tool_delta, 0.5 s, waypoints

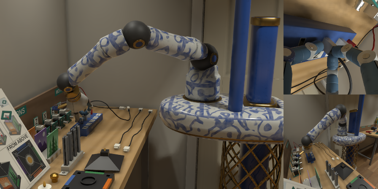R -254 448 1413, 11 72 69, 17 -69 70, 12, tips 0 -21 147, 7 7 145, -8 8 145. Base. Camera 510, 0 25 97, 100 0 0

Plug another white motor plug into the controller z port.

R500507498501500500496t500501500i488497494m515496492 B500500500
